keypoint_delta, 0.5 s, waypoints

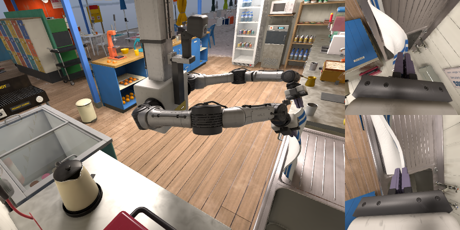R 506 543 666, 68 72 11, 67 -56 -48, 3. L 667 544 892, 9 70 -71, 67 -56 -48, 4. Base. Camera 1712, -4 53 85, 100 7 0

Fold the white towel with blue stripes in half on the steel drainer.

R508457498506494505500499510 L507454500503506506509500502 B500500500
